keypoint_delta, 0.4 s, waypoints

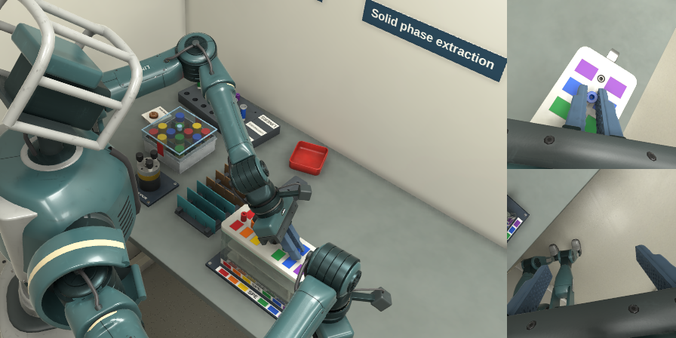R 154 912 552, 0 100 0, 32 0 -95, 110. L 147 1026 853, 52 83 -21, -37 0 -93, 13. Base. Camera 1188, 4 68 73, 100 -6 0

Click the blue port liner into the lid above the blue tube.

R502500500500500500500501500 L503498500490504489499504511 B500500500
